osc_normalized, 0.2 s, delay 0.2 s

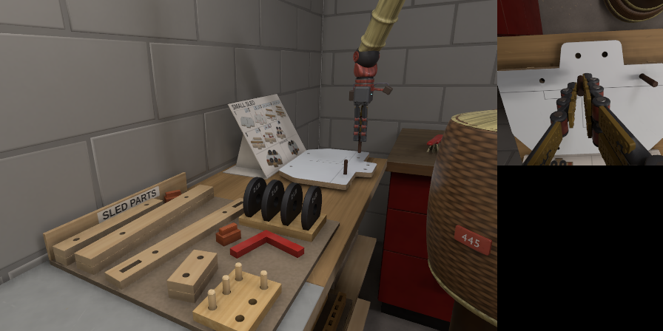R -69 -630 135, 0 0 -100, 76 65 1, 9. Base. Camera 707 321 390, -32 -90 -29, -94 34 -3

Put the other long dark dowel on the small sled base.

[-0.115, -0.139, -0.101, 0.000, 0.000, 0.000, 1.00, 0.000, 0.000, 0.000]
